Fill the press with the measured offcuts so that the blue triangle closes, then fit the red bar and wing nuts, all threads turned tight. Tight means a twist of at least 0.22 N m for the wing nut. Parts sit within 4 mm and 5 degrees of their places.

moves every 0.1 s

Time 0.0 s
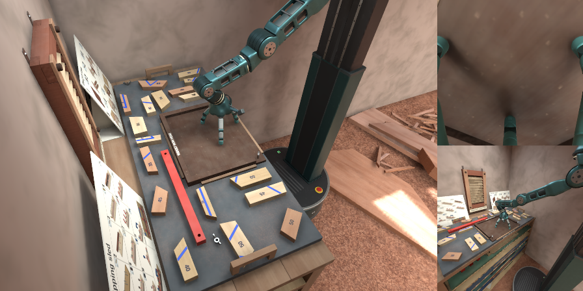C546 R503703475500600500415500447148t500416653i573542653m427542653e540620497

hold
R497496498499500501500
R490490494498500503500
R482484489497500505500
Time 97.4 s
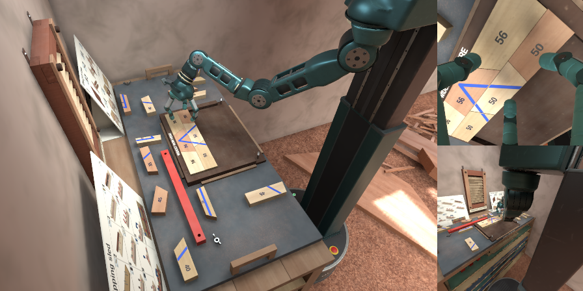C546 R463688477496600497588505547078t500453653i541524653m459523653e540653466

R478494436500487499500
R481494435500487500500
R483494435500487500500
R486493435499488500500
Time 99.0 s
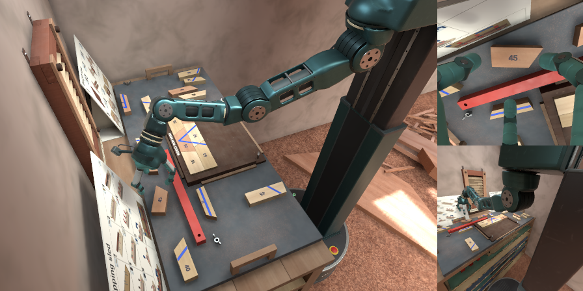C546 R449676386491599494550509586077t500453653i541523653m459523653e525630423

hold
R500501500
R500505500e499504500
R500512500e500512500
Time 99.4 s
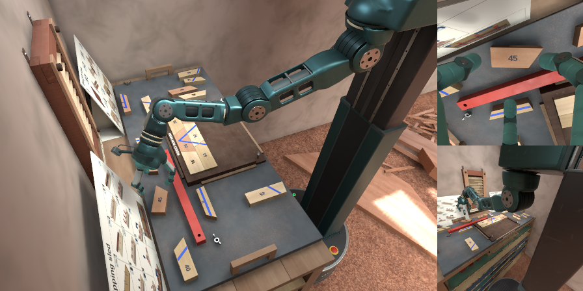C546 R448677386491599495550509586077t500453653i541523653m459523653e525631423

R500521500e500519500
R500526500e500522500
R500525500e500521500
R500519500e500519500
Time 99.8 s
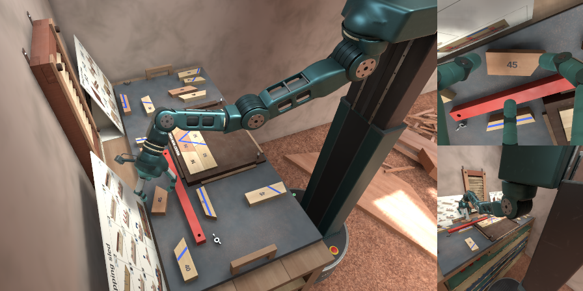C546 R449687386491599495550509586077t500453653i541523653m459523653e525639423

R500517500e499518500
R500517500e499518500
R500513500e499517500
Re499511500
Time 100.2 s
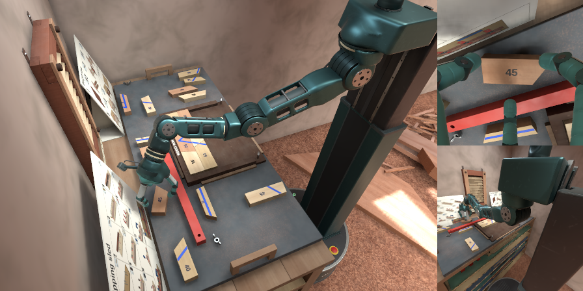C546 R449694386491599495550509586077t500453653i541523653m459523653e525647423

hold
hold
hold
hold
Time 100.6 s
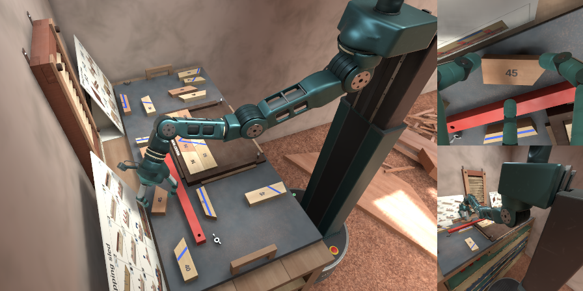C546 R449694386491599495550509586077t500453653i541523653m459523653e525648423

R500506501
R500511501
R500514501
R500514501
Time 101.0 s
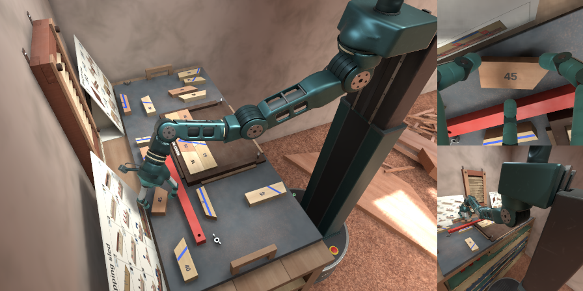C546 R449697386491599495550509586077t500453653i541523653m459523653e525649423

R500516501
R500517500
R500514500
R500510499
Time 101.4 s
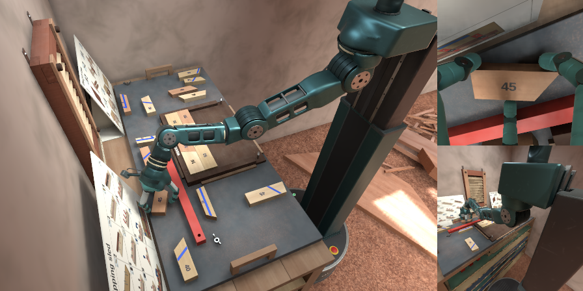C546 R448704387491599495550509586077t500453653i541523653m459523653e526650423

R500505500
R500501500500500500500
hold
Rt500503500i497498500m503499500
Rt500509500i493496500m507496500
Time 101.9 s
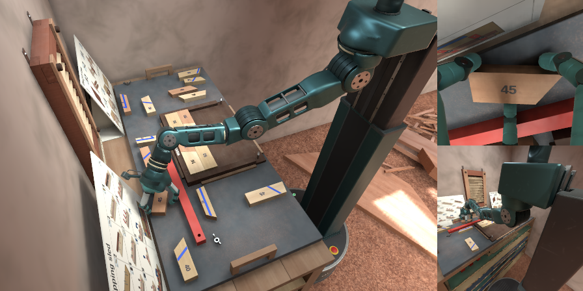C546 R449705387492600495550509586077t500453653i541523653m460523653e526650423

Rt500512500i489494500m511494500
Rt500512500i489494500m511494500
Rt500504499i495497499m505497499
Rt500505498i492496497m511494496
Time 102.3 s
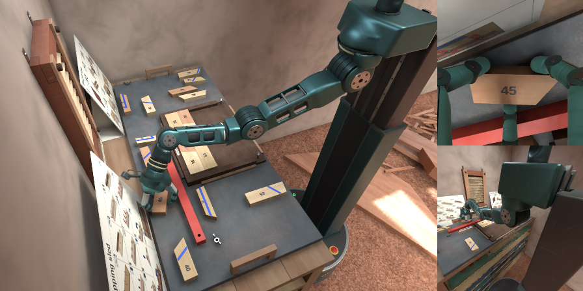C546 R449705387492599495550509586059t500464653i532518653m465520654e526650423

Rt500507497i489494495m515491494
hold
Rm514492496
hold
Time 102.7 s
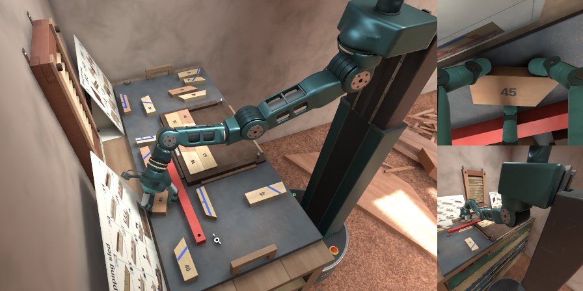C546 R449705387492599495550509586056t500466652i529517651m465520653e526650423

hold
R500487500m514492496
R500476500
R500473500
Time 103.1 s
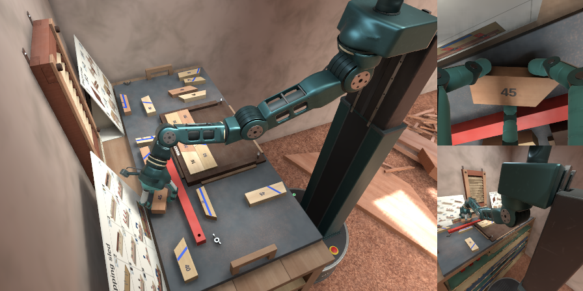C546 R448702387491599495550509586055t500466651i529517651m465520653e526650423

R500479500
R500487500
hold
hold
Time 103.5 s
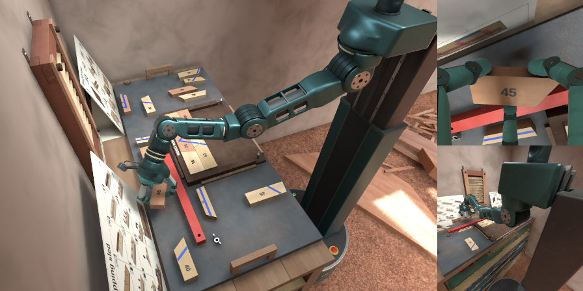C546 R448694387491599495550509586055t500466651i529517651m465520653e525648423

hold
R500497500
R500491500e500490500
R500484500e500483500
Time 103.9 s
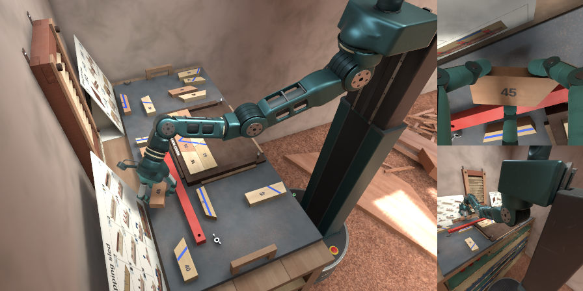C546 R448693387492600495550509586055t500466651i529517651m465520653e525647423

R500482500e500481500
R501487500e500487500
hold
hold
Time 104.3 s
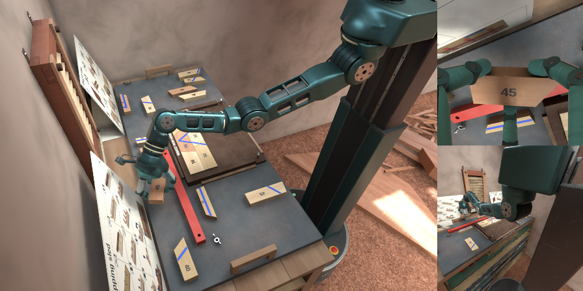C546 R449687387491599495550509586055t500466651i529517651m465520653e525641423

hold
hold
hold
B498500500
B490500500
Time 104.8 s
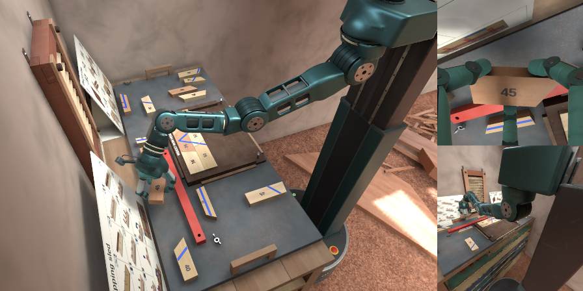C546 R449688387492599495550509586055t500466651i529517651m465520653e525641423

B477500500
B462500501
B450500501
B442500501
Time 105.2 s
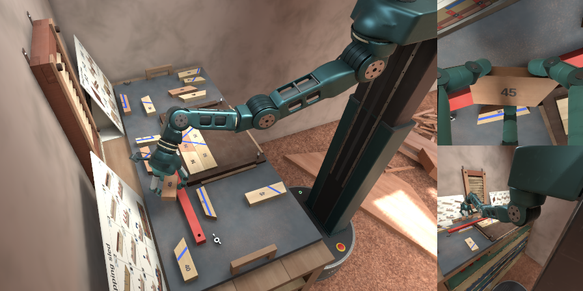C546 R461688392492600495550508586055t500466651i529517651m465520653e538641428

B438500501
B438500501
B443500501
B451500501
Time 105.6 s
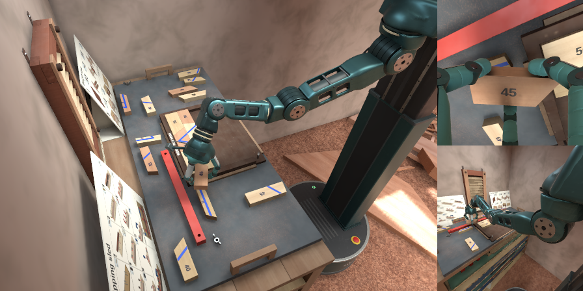C546 R483687400491599495550509586055t500466651i529517651m465520653e562641437

B462500501
B476500500
hold
hold
